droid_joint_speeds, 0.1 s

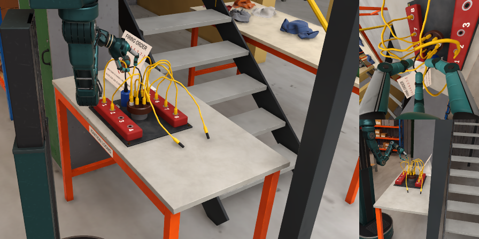R joints -83 16 128 -68 -102 -117, 289 359 1169, 47 32 -83, -87 30 -38, 30, tips 0 -24 153, 20 12 153, -20 12 153. Torso joints 826. Base. Camera 99 -1481 1952, 20 84 -50, 98 -20 6

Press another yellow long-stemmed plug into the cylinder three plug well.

[0.63, 0.04, 0.03, 0.49, 0.40, -0.62, 0.79, 0.000, 0.000, 0.000, 0.000, 0.000, 0.000, 0.000, 0.000, 0.000, 0.000, 0.000, 0.000, 0.00]
